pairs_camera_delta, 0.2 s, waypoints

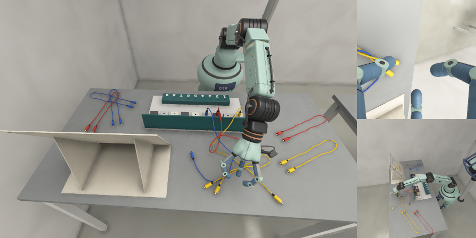R 201 206 579, -21 94 25, -45 13 -89, 55, tips 0 -44 145, 27 16 134, -27 15 134. Base. Camera 688, -2 -67 -74

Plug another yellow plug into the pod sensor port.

position x=-5 y=-4 z=+9 rotation rx=-2.5 ry=+12.4 rz=+5.1 grip=-19 thumb thumb_x=+0 thumb_y=+12 thumb_z=-12 index index_x=-8 index_y=-5 index_z=-1 middle middle_x=+8 middle_y=-5 middle_z=-1
